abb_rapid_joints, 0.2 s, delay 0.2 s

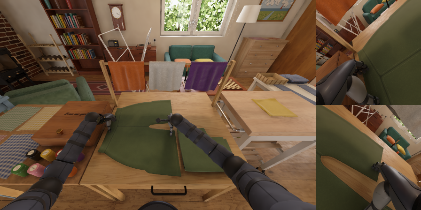R joints 38 17 -50 83 13 -71 48, 614 -89 803, 0 0 -100, 100 -1 0, 96, tips 15 -31 112, 21 124 112, 4 125 113, -13 125 109, -29 118 91. L joints 24 31 -15 84 29 -63 10, 616 334 816, 2 0 -100, -100 1 -2, 80, tips 15 1 124, 21 -94 125, 4 -94 125, -12 -95 122, -27 -93 108. Torso joints 717. Base. Head 0 41. Camera 133 0 1437, 75 0 -66, 0 -100 0
T_ROB_R: MoveAbsJ [38.4,17.5,-50.3,82.8,12.7,-70.7,47.6], vmax, fine, tool0;
T_ROB_R: g_MoveTo 96.0;
T_ROB_R: Set_thumb [15.1,-30.9,112.1];
T_ROB_R: Set_index [21.0,123.6,112.3];
T_ROB_R: Set_middle [3.8,125.3,112.8];
T_ROB_R: Set_ring [-12.6,125.3,109.3];
T_ROB_R: Set_little [-28.5,118.4,91.0];
T_ROB_L: MoveAbsJ [24.3,31.5,-15.5,84.0,28.9,-63.3,10.5], vmax, fine, tool0;
T_ROB_L: g_MoveTo 79.8;
T_ROB_L: Set_thumb [14.9,0.9,124.4];
T_ROB_L: Set_index [21.1,-93.8,125.2];
T_ROB_L: Set_middle [4.2,-94.0,125.3];
T_ROB_L: Set_ring [-12.4,-95.0,121.6];
T_ROB_L: Set_little [-26.9,-92.7,107.9];
Set_torso [717.5];
Set_base [0.0,0.0,0.0];
Set_head [0.0,41.4];

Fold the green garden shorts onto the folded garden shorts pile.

T_ROB_R: MoveAbsJ [38.5,17.3,-50.3,82.4,12.9,-70.7,47.4], vmax, fine, tool0;
T_ROB_R: Set_thumb [15.0,-18.7,120.1];
T_ROB_R: Set_index [21.0,111.6,121.3];
T_ROB_R: Set_middle [3.8,113.3,121.8];
T_ROB_R: Set_ring [-12.6,113.3,118.3];
T_ROB_R: Set_little [-28.3,105.1,102.2];
T_ROB_L: MoveAbsJ [24.3,31.3,-15.6,83.5,28.9,-62.8,10.3], vmax, fine, tool0;
T_ROB_L: g_MoveTo 55.5;
T_ROB_L: Set_thumb [14.9,-11.1,124.4];
T_ROB_L: Set_index [21.1,-80.8,125.2];
T_ROB_L: Set_middle [4.2,-82.1,125.3];
T_ROB_L: Set_ring [-12.4,-83.0,121.6];
T_ROB_L: Set_little [-27.9,-79.7,108.9];
